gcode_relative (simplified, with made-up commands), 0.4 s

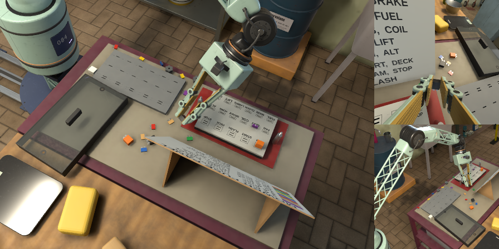R 850 -230 956, -30 -53 -79, -92 39 9, 21. Base. Camera 1022 -716 1800, -16 47 -87, 89 44 8

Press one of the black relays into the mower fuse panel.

G91 G1 X75.7 Y39.9 Z3.0 A-25.7 B6.4 C16.0 S0.1
